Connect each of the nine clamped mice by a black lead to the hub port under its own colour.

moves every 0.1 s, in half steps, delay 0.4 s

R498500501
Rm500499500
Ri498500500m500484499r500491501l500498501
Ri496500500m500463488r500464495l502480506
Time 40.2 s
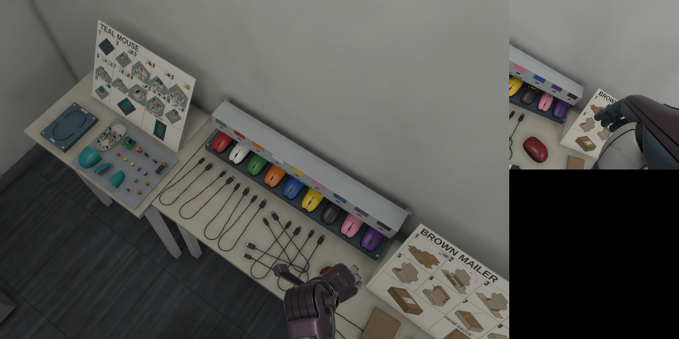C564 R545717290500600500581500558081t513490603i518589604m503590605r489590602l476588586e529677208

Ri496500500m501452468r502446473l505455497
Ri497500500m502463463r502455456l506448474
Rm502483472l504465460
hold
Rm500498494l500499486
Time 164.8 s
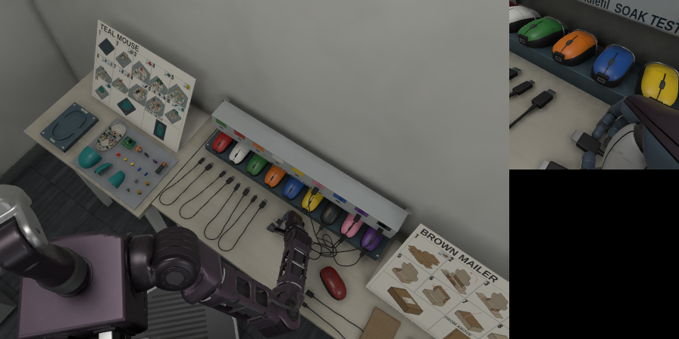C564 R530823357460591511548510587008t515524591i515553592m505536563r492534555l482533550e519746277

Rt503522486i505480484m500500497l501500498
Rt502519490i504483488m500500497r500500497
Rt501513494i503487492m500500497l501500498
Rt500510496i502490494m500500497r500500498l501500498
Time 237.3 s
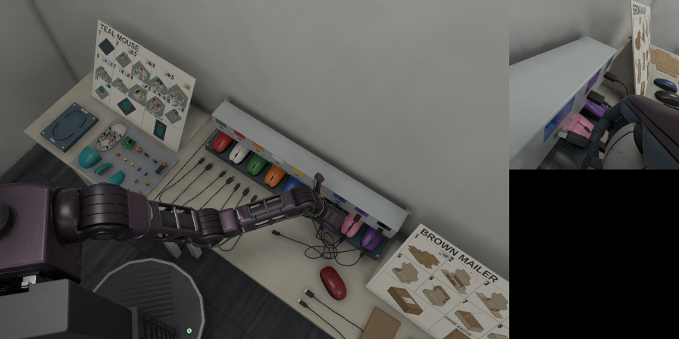C564 R567791355515593535585506448000t515535591i517542592m505537557r491535550l482534546e475754331

R496500501494508502500
R495500504494512502500
R495498504496510501500
hold
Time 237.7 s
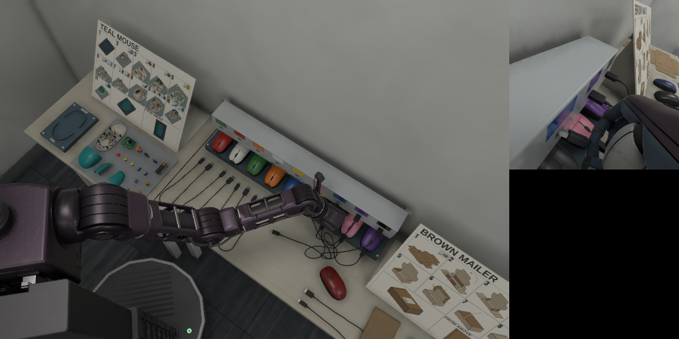C564 R567791355514593533585506448000t515535591i517542592m505537557r491535550l482534546e475754331

hold
hold
R499502503492500503500
R499504503485500505500
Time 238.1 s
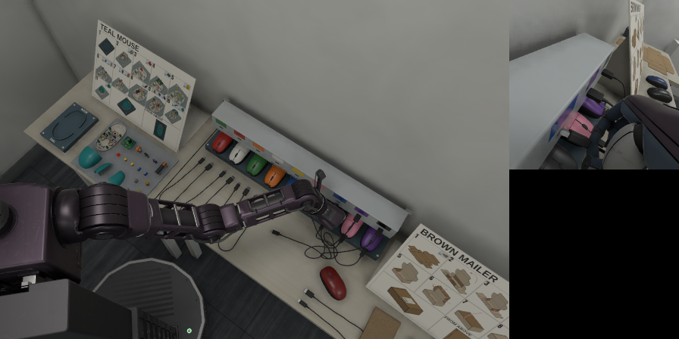C564 R566792355515594529582505443000t514535591i517542592m505537557r491535550l482534546e475753333

R499506504479500507500
R499506503479500507500
R499504503481500507500
R497504503485500505500
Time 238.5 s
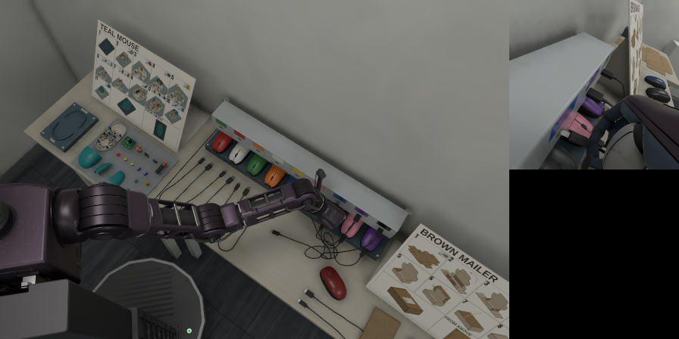C564 R567792355514595527582504442000t514535591i517542592m505537557r491535550l482534546e476753334

R499502503489500504500
R499502503492500503500
hold
hold
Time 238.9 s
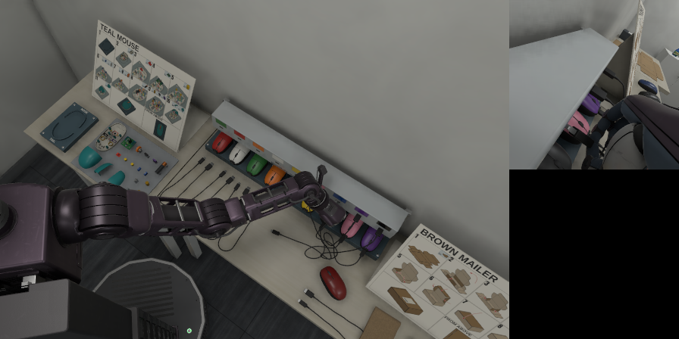C564 R567793355510598515581501442000t514535591i517542592m505537557r491535550l482534546e479750336

hold
hold
hold
R495494498
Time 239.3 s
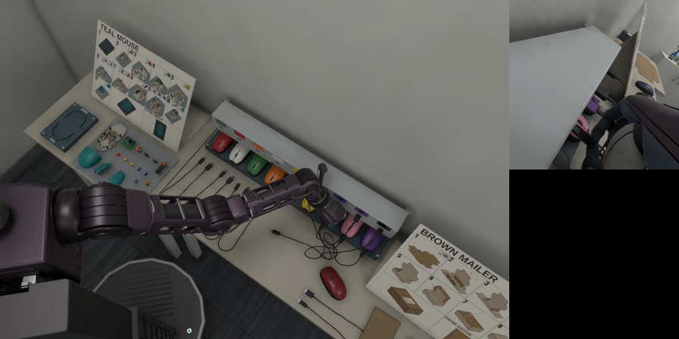C564 R567794355508599511581500442000t514535591i517542592m505537557r491535550l482534546e480748337

R494492496501500502500
R494490496506500504500
R496492495513502506500
R496494495522502509500
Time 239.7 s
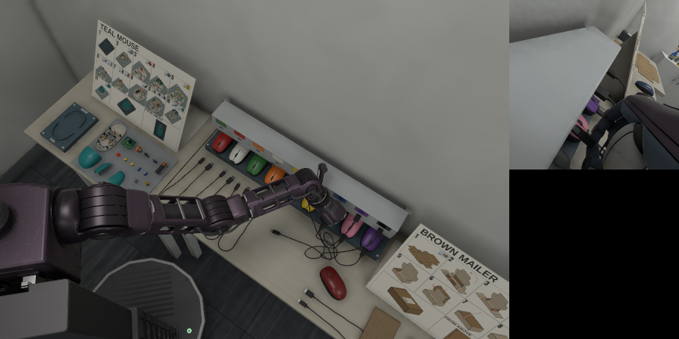C564 R567794355508599511581500442000t514535591i517542592m505537557r491535550l482534546e480748337

R494494496528502513500
R494494496533502516500
R496492495533504516500
R496494495531504515500
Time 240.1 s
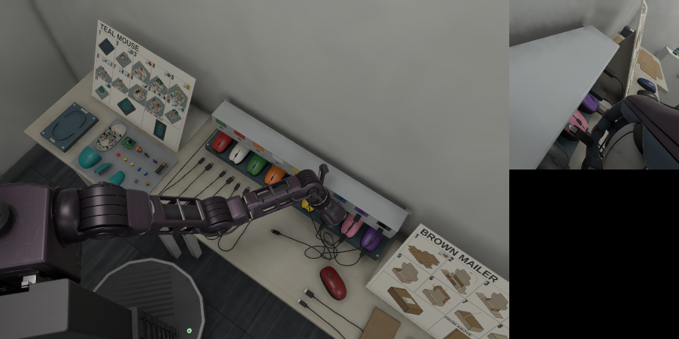C564 R566792355505599516581505442000t514535591i517542592m505537557r491535550l482534546e480748337

R495494498525502512500
R496496499518502509500
R496496499510500505500
R497498499505500502500
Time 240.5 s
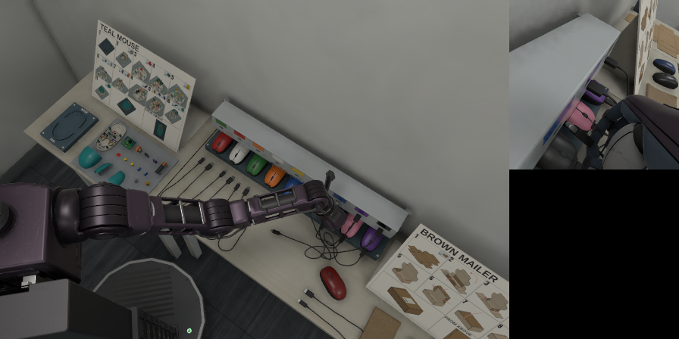C564 R565791354496593536578525443000t514535591i517542592m505537557r491535550l482534546e481748335

hold
hold
hold
hold
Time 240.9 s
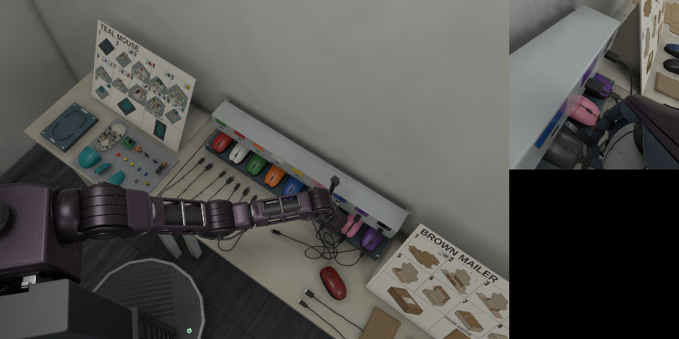C564 R565791354492588546577535446000t514535591i517542592m505537557r491535550l482534546e482747335

hold
hold
R496496499
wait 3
R498500501494500496500
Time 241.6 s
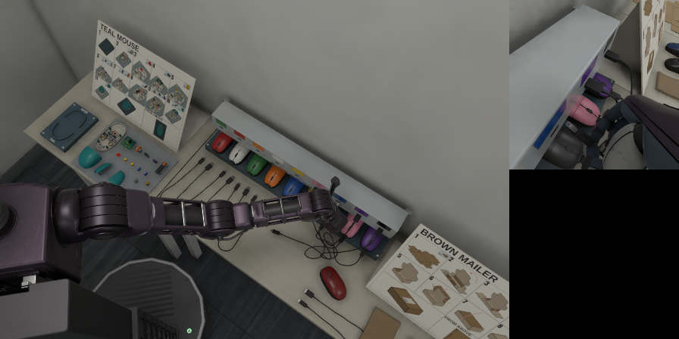C564 R565791354492588546576536446000t514535591i517542592m505537557r491535550l482534546e483747334

R499502503487500494500
R499504504477498489500
R499506504472498487500
R499508504467498484500
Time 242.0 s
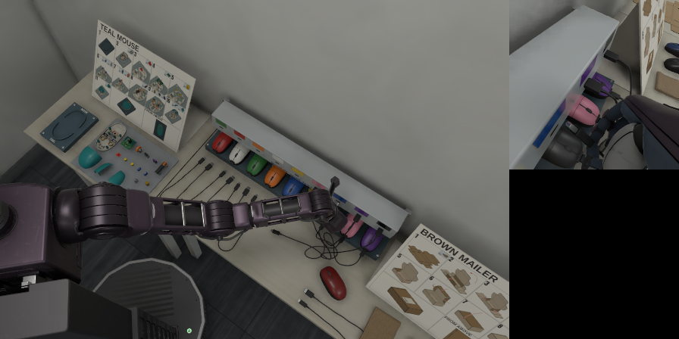C564 R565790354492588546576535446000t514535591i517542592m505537557r491535550l482534546e482747334

R499508504467498484500
R499508504469498485500
R499506504475498488500
R499504503482498491500
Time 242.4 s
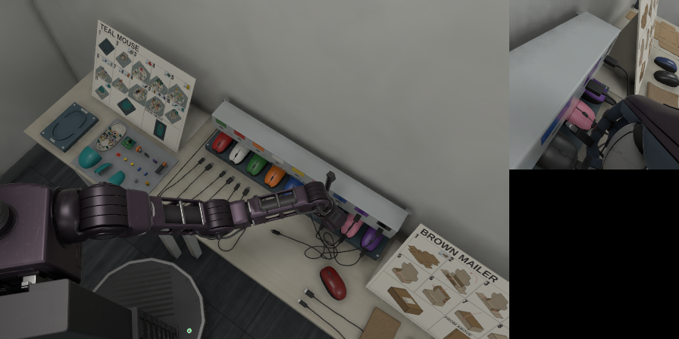C564 R565792354498594533579522443000t514535591i517542592m505537557r491535550l482534546e481748335

R498502501488498496500
hold
R497498499497500499500
R498498501
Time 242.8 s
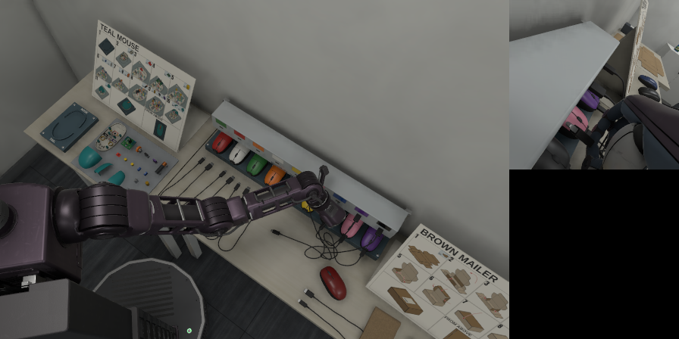C564 R566793354506599514581504441000t514535591i517542592m505537557r491535550l482534546e480749337

hold
hold
R496496499
R496492499
R496492501
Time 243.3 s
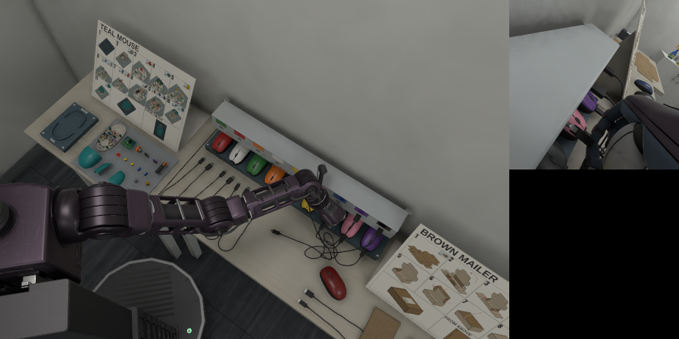C564 R566794354507599510581500442000t514535591i517542592m505537557r491535550l482534546e480749337

R499496504
R501498504502500499500
R501496504504500499500
R499492504509500497500
R499492504513500493500
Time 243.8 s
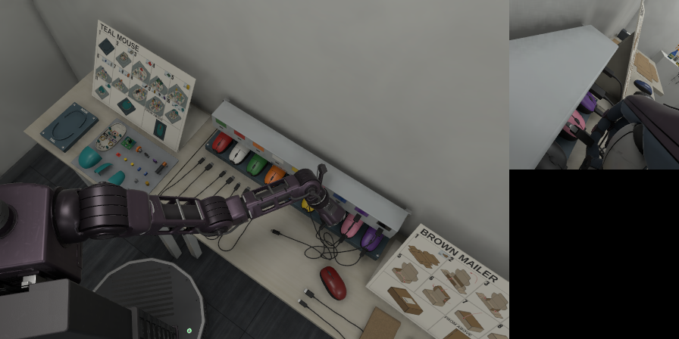C564 R566793354507599510581500442000t514535591i517542592m505537557r491535550l482534546e479749337

R499492503518502491500
R496492501522504490500
R497490503524506490500t501504498
R497490503523506488500i500496497
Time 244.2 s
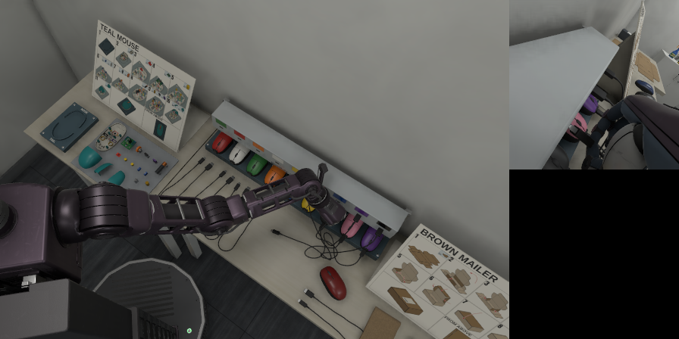C564 R566793355508599513581501442000t514535591i517542592m505537557r491535550l482534546e479749337

R497490503523506488500t501505497i500495497m500500499r500501499l501500499
R497492503521504488500
R498494505516502492500m500501498r500501498
Rl500500499
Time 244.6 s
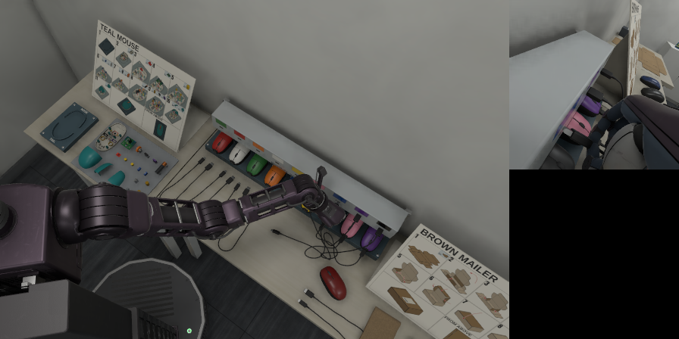C564 R566792355514596525580504440000t514535591i517542592m505537557r491535550l482534546e476752336

R499496504503500497500
Rm500500499
hold
hold
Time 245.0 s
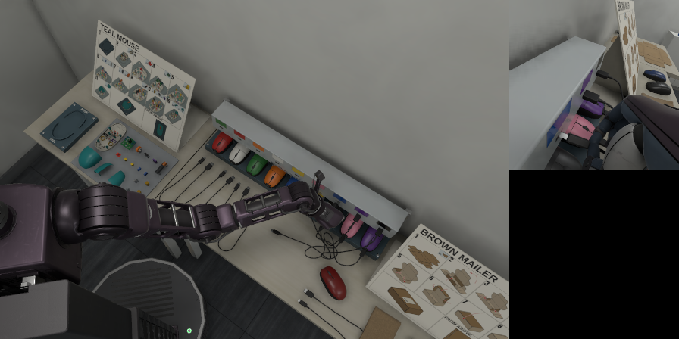C564 R566790355521591537579507439000t513535591i516542592m505537556r491535549l482534545e472755334

hold
hold
hold
hold
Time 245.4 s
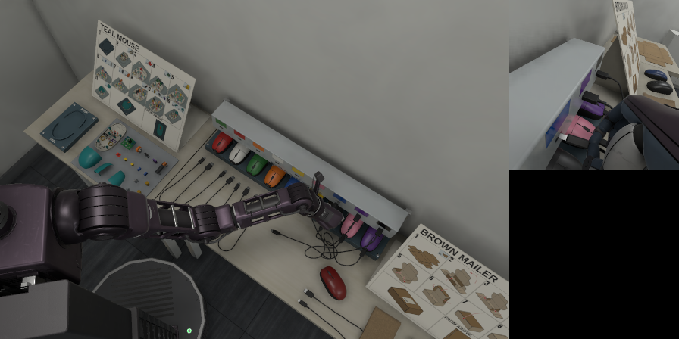C564 R566790355522590538579507439000t514535591i516542592m505538554r491536548l482534544e472755334

hold
hold
hold
hold
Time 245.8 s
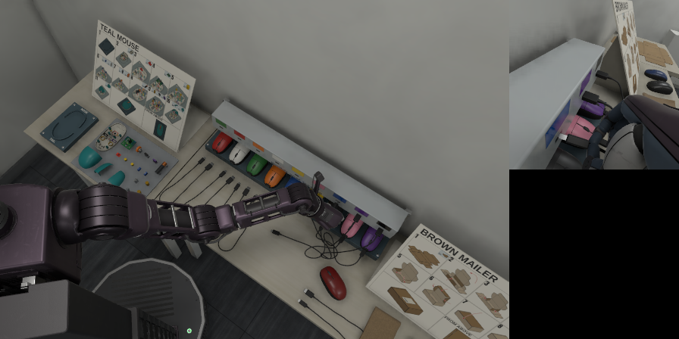C564 R566790355522590538579507439000t514535591i516542592m505538554r491536548l482534544e472755334

hold
hold
hold
hold
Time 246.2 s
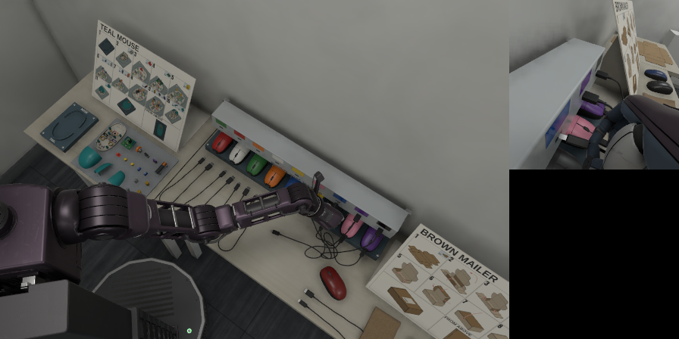C564 R566790355522590538579507439000t514535591i516542592m505538554r491536548l482534544e472755334

R499498509499502496500
R500498511499502490500
R497498510495504480500
R499498509494506470500
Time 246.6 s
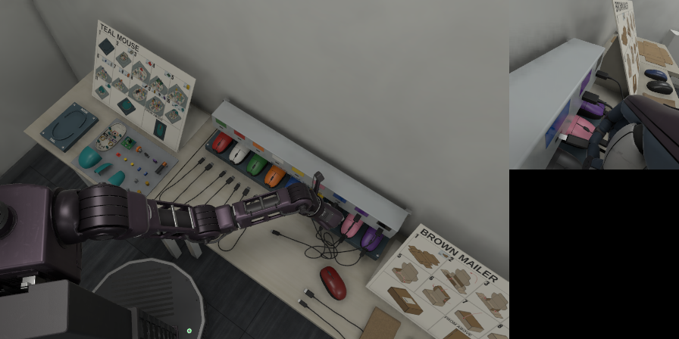C564 R566790355522590538579507439000t514535591i516542592m505538554r491536548l482534544e472755334

R499498509491508463500
R499498509490508459500
R497498510489506457500
R497500510489506457500
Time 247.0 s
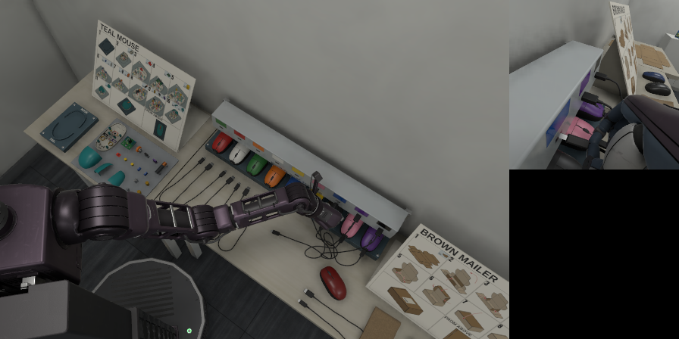C564 R566790355527589537578502437000t514535591i516542592m505538554r491536548l482534544e470756334

R497500510489506455500e479508505
R498500507487506458500e490504501
R496502508487506458500
R499502509489504462500
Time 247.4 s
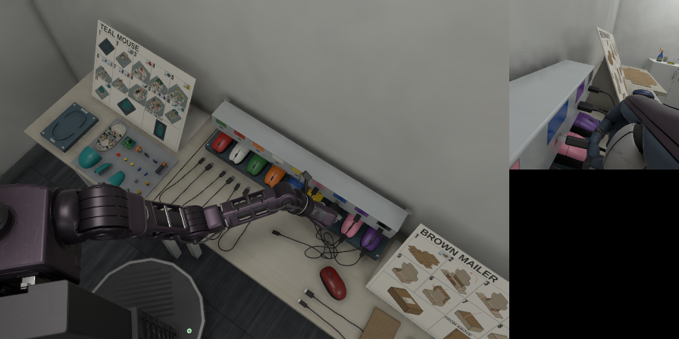C564 R567790355549582529572480434000t514535591i516542592m505538554r491536548l482534544e463760335

R499500509490504465500
R499498509492502471500
R499496509496500482500
hold
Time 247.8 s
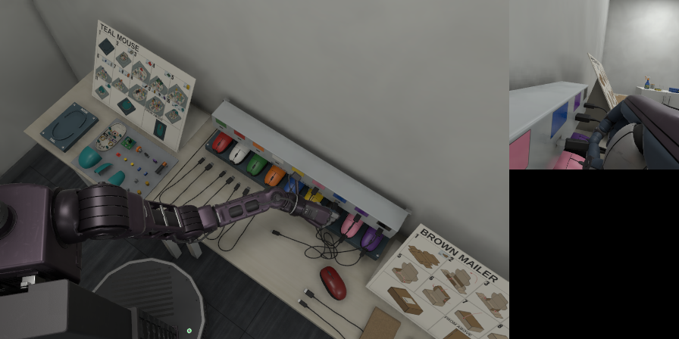C564 R567790355571568521561457434000t513535591i516542592m505538554r491536548l482534544e460761335

hold
hold
hold
R500498506499500498500
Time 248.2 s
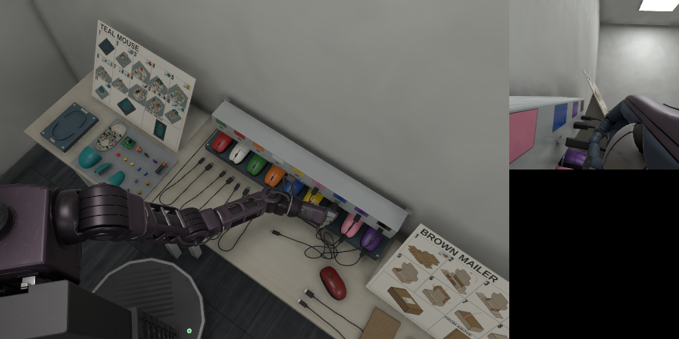C564 R567790355582554516550443435000t513535591i516542592m505538554r491536548l482534544e463760333

R500498506499500496500
R501498504497500492500
R503498503497500491500
R503498503497502491500
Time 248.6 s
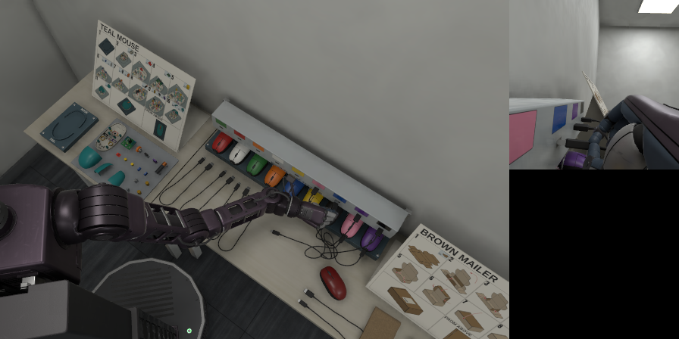C564 R568790355583554516550443435000t513535591i516543592m505538554r491536548l482534544e463760333

R503498503497502491500
R501498504
R501498504498500494500
R502498506
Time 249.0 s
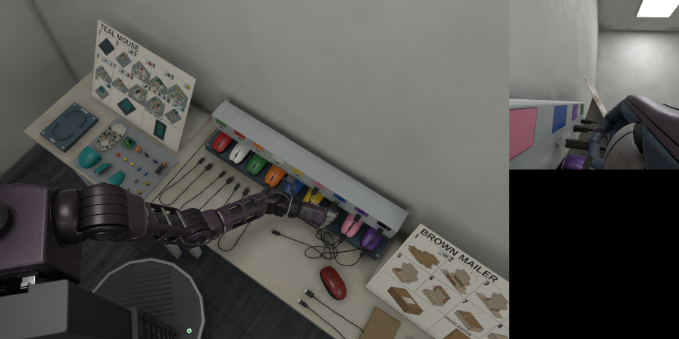C564 R568790355584551516548440436000t513535591i516542592m505538554r491536548l482534544e464760332

hold
R501498508
hold
hold
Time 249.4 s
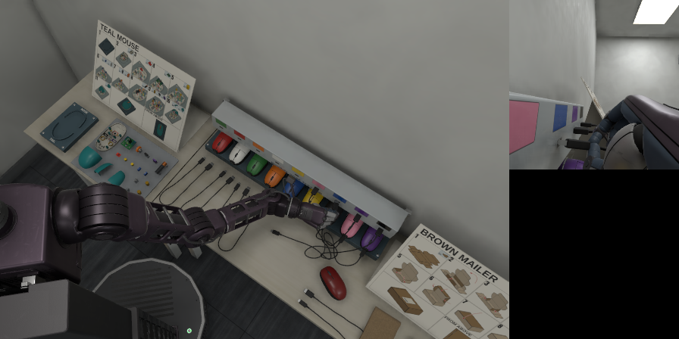C564 R569790355587548514545438436000t513535591i516542592m505538554r491536548l482534544e467758333

hold
hold
R498496507
hold
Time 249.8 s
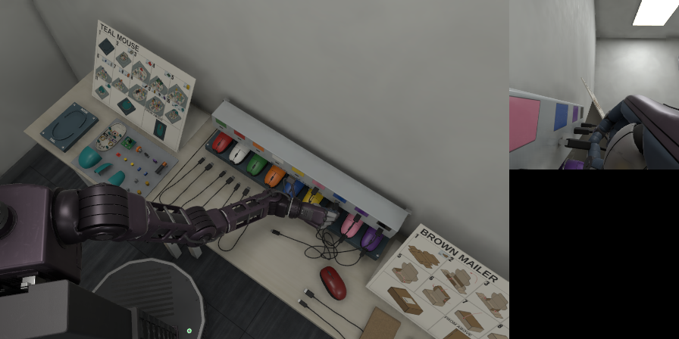C564 R569790355587547514544437436000t513535591i516543592m505538554r491536548l482534544e468758333

hold
hold
hold
hold
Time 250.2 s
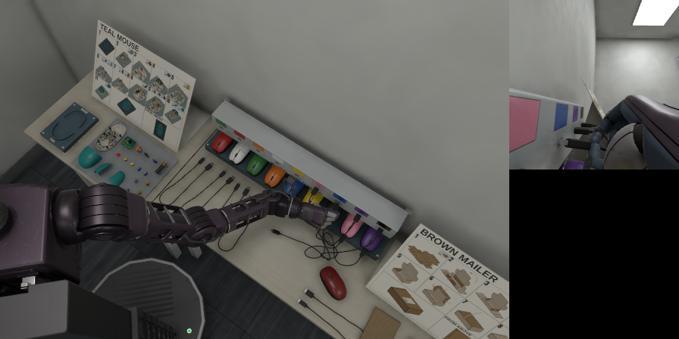C564 R569790355587547514544437436000t513535591i516543592m505538554r491536548l482534544e468758333

hold
hold
hold
hold
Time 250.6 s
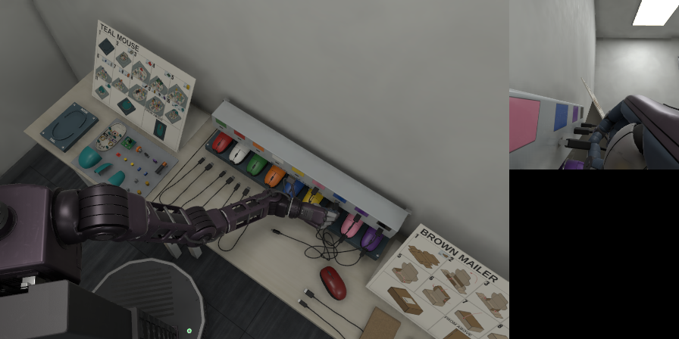C564 R569790355587547514544437436000t513535591i516543592m505538554r491536548l482534544e468758333

hold
hold
hold
hold
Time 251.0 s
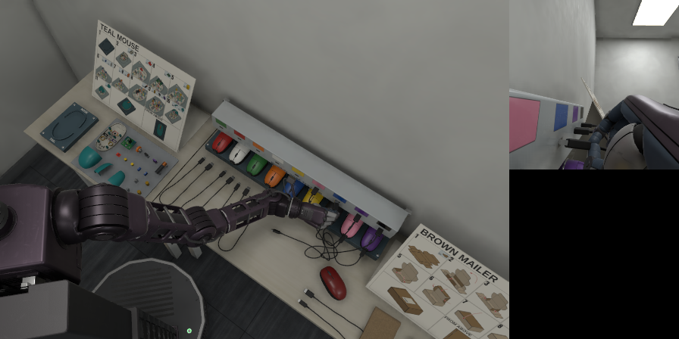C564 R569790355587547514544437436000t513535591i516543592m505538554r491536548l482534544e468758333

hold
hold
hold
hold
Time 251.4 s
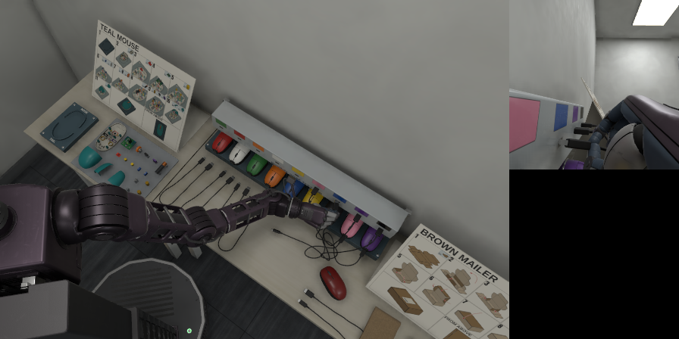C564 R569790355587547514544437436000t513535591i516543592m505538554r491536548l482534544e468758333

hold
hold
hold
hold
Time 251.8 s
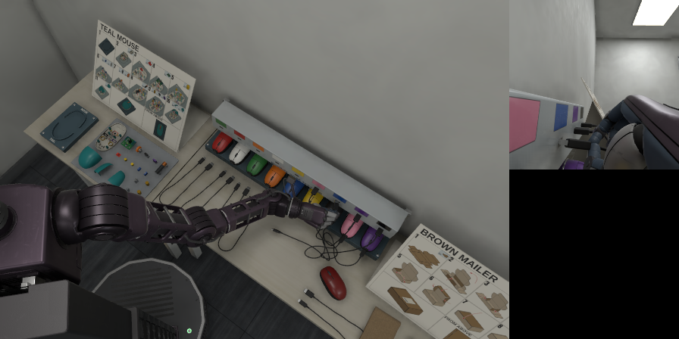C564 R569790355587547514544437436000t513535591i516543592m505538554r491536548l482534544e468758333

hold
hold
hold
hold
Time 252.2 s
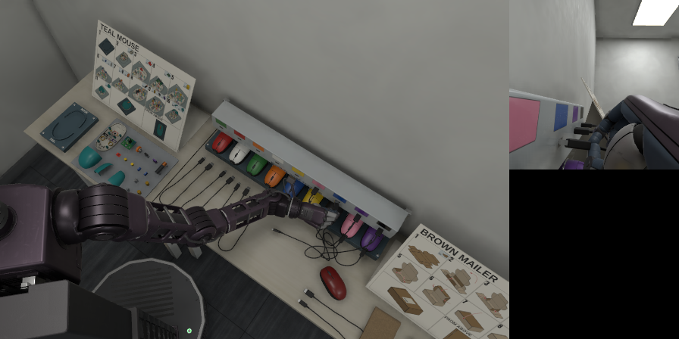C564 R569790355587547514544437436000t513535591i516543592m505538554r491536548l482534544e468758333

hold
hold
hold
hold
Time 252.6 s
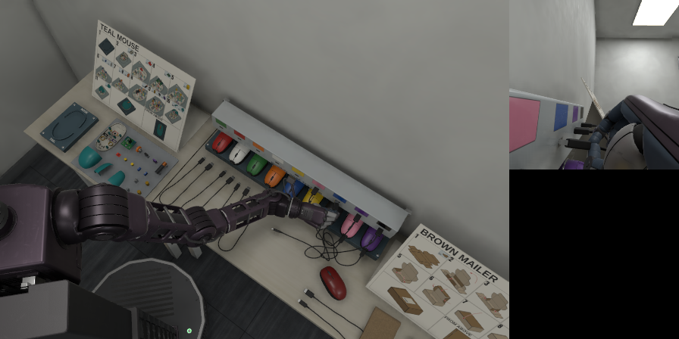C564 R569790355587547514544437436000t513535591i516543592m505538554r491536548l482534544e468758333

hold
hold
hold
hold
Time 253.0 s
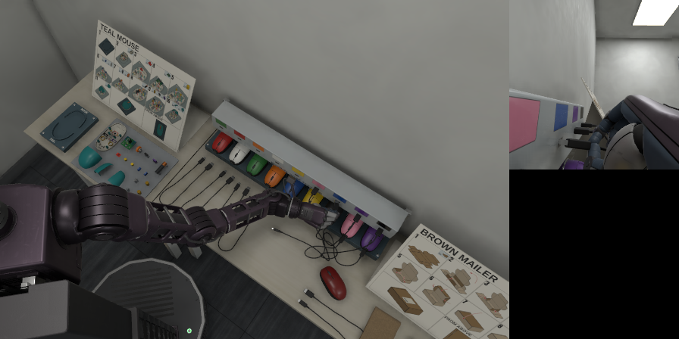C564 R569790355587547514544437436000t513535591i516543592m505538554r491536548l482534544e468758333

hold
hold
hold
hold
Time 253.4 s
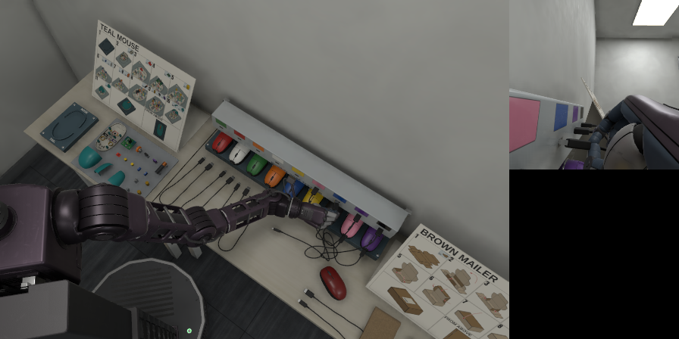C564 R569790355587547514544437436000t513535591i516543592m505538554r491536548l482534544e468758333

hold
R496496508
R494496506
R491496505
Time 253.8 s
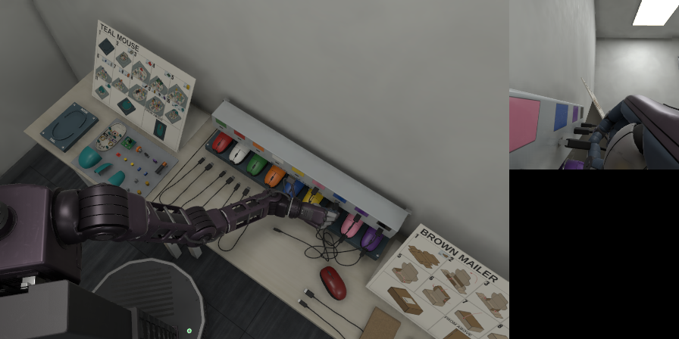C564 R569790355587547514544437436000t513535591i516543592m505538554r491536548l482534544e468758333

R491496505
R489496506
R489496506
R489498506
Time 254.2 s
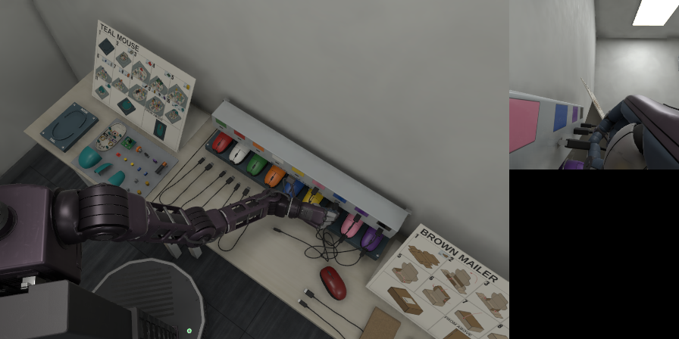C564 R569790355587547514544437436000t513535591i516543592m505538554r491536548l482534544e467758333

R491498505
R492498503
R496498499
R499498498
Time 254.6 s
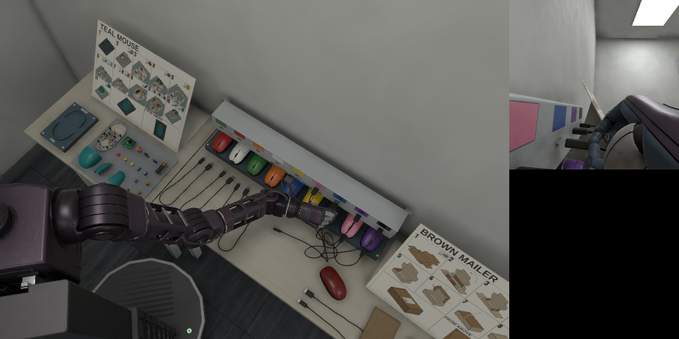C564 R567790355587547514544437436000t513535591i516542592m505538554r491536548l482534544e465759332

R501498497t502504498i501496498
R503498497i501497498m500500502r500500501l500500501
R502498495
Rm500499502r500499502
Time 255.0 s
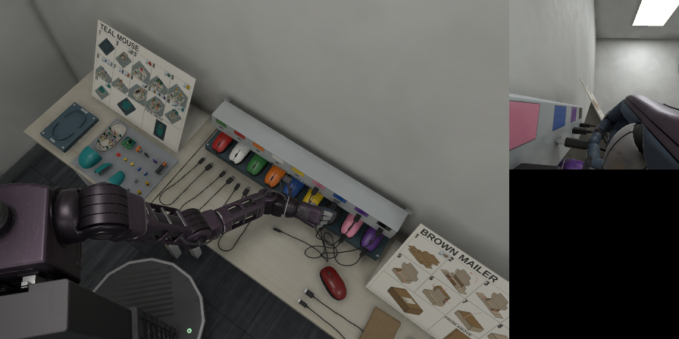C564 R566790356587547514544437436000t513535591i516542592m505538554r491536548l482534544e464760332

R499498498l501500501
hold
Rm500500501
hold
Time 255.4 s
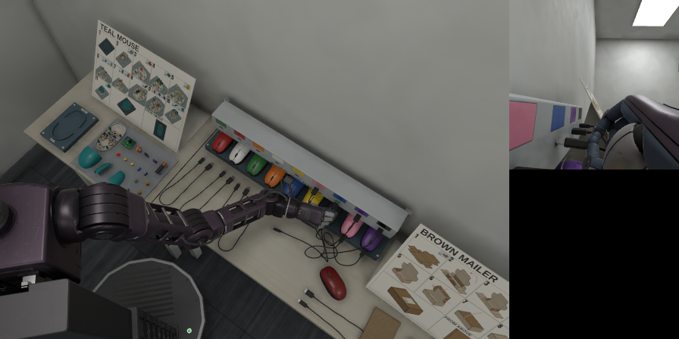C564 R567790355587547514544437436000t514535591i517542592m505537556r491535549l482534545e465759332

hold
R499500498
hold
R500500500
R500500500499500498500
R501500502499500496500
R499498503496500495500
